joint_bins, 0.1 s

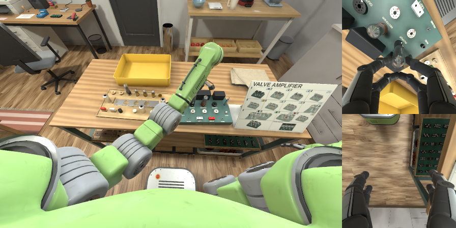R joints 71 -15 83 48 114 155 41, 217 -594 868, 0 0 -100, 100 3 0, 126, tips 18 -74 147, 18 74 147, -18 74 147, -18 -74 147. L joints -36 41 36 42 100 159 99, 568 -108 944, 12 13 -98, -73 68 0, 22, tips 19 18 146, 18 -20 146, -18 -5 141, -18 5 141. Torso joints 627. Base. Camera 101 0 1459, 52 2 -86, 4 -100 0

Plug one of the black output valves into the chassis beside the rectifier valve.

128 128 127 129 129 127 129 255 128 128 128 128 128 128 128 128 128 128 128 128 128 127 126 130 132 124 132 16 128 128 128 128 128 128 128 128 128 128 128 128 129 128 128 128
